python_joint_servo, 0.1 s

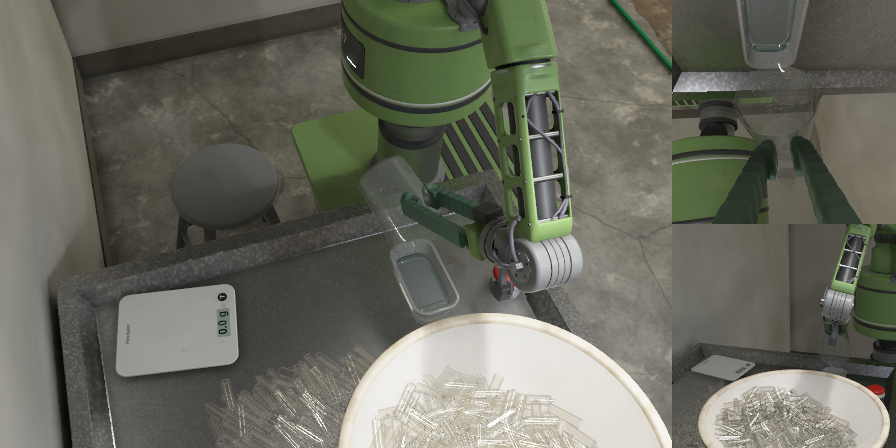R joints -82 70 62 -16 103 166, 216 443 233, 16 -83 -53, 98 19 0, 18. Torso joints 105. Camera 589 1149 1226, -18 -57 -80, -95 30 -1
arm.servo_j([-1.439, 1.227, 1.089, -0.284, 1.804, 2.896])
arm.gripper.move(0.018)
torso.move(0.105)

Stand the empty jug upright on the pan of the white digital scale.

arm.servo_j([-1.440, 1.229, 1.086, -0.284, 1.808, 2.896])
arm.gripper.move(0.000)
